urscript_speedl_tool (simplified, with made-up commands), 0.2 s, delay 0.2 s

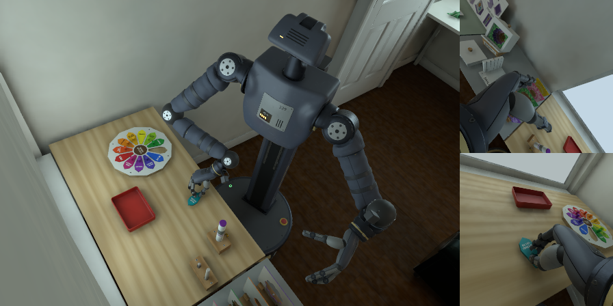R 19 1291 775, -8 95 -29, -100 -8 3, 7, tips 15 34 125, 24 56 126, 6 56 125, -9 40 64, -21 39 58. L 321 870 352, -89 45 11, -6 -35 94, 96, tips 15 12 123, 21 -106 124, 4 -106 125, -13 -107 122, -28 -104 102. Base. Camera 1317, 10 78 61, 99 -12 0

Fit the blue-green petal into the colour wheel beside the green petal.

right: speedl(in_tool([0.004, -0.001, -0.011, 0.00, 0.00, 0.00]), a=5)
right: rq_move(255)
right: set_thumb([0.000, 0.000, 0.000])
right: set_index([0.000, 0.000, 0.000])
right: set_middle([0.000, 0.000, 0.000])
right: set_ring([0.000, 0.000, 0.000])
right: set_little([0.000, 0.000, 0.000])
left: speedl(in_tool([0.000, 0.000, 0.000, 0.00, 0.00, 0.00]), a=5)
left: rq_move(0)
left: set_thumb([0.000, 0.000, 0.000])
left: set_index([0.000, 0.000, 0.000])
left: set_middle([0.000, 0.000, 0.000])
left: set_ring([0.000, 0.000, 0.000])
left: set_little([0.000, 0.000, 0.000])
set_base([0.000, 0.000, 0.00])
